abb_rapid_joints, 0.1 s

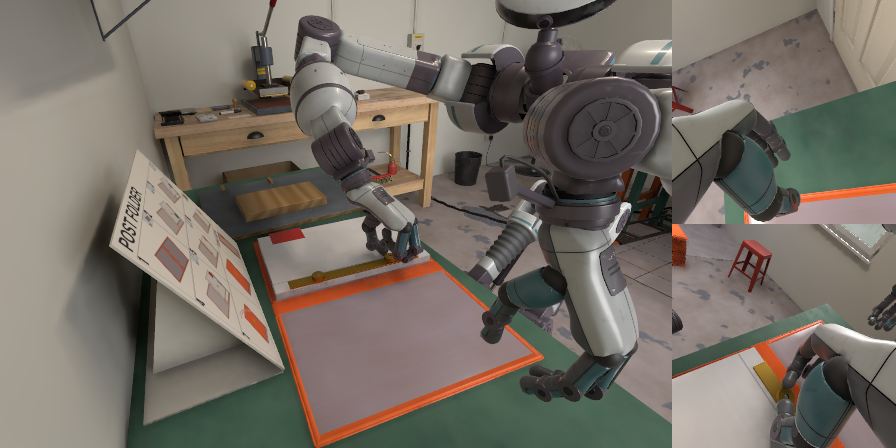R joints 149 35 -125 113 -44 39 121, 604 4 25, 0 0 -100, -27 96 0, 7, tips 24 37 132, 27 75 136, 9 55 79. L joints 132 63 -90 110 85 -101 143, 705 334 109, 10 -43 -90, 7 -90 44, 41, tips 22 -28 153, 30 -88 154, 6 -89 154. Torso joints 287. Base. Camera 1020 471 434, -46 -76 -46, -84 54 -5
T_ROB_R: MoveAbsJ [148.6,35.3,-124.5,112.5,-44.4,38.5,120.6], vmax, fine, tool0;
T_ROB_R: g_MoveTo 7.3;
T_ROB_R: Set_thumb [23.8,37.2,132.5];
T_ROB_R: Set_index [27.1,74.8,136.0];
T_ROB_R: Set_middle [9.1,55.2,79.3];
T_ROB_L: MoveAbsJ [132.4,63.0,-90.2,110.1,85.3,-101.1,142.7], vmax, fine, tool0;
T_ROB_L: g_MoveTo 40.5;
T_ROB_L: Set_thumb [21.6,-27.6,153.1];
T_ROB_L: Set_index [29.8,-88.4,154.5];
T_ROB_L: Set_middle [6.3,-88.7,154.5];
Set_torso [286.8];
Set_base [0.0,0.0,0.0];

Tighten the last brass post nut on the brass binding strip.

T_ROB_R: MoveAbsJ [148.2,35.6,-124.2,112.4,-44.5,38.8,119.6], vmax, fine, tool0;
T_ROB_R: g_MoveTo 0.0;
T_ROB_R: Set_thumb [24.8,43.7,130.5];
T_ROB_R: Set_index [28.6,66.3,132.0];
T_ROB_R: Set_middle [9.1,55.2,79.2];
T_ROB_L: Set_thumb [21.5,-27.8,153.1];
T_ROB_L: Set_index [29.8,-88.4,154.4];
T_ROB_L: Set_middle [6.3,-88.5,154.4];
Set_base [0.0,0.1,0.0];
